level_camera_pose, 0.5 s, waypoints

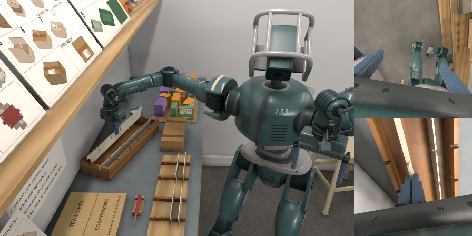R -312 835 1354, 3 100 3, 90 -1 -43, 2. L 369 601 739, 0 100 0, -82 0 57, 110. Base. Camera 943, -1 49 87, 100 3 0
R422709589503600503590499457002 L592650435500600500418500557110 B500500500

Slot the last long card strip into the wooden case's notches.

R422712588502600502591499458000
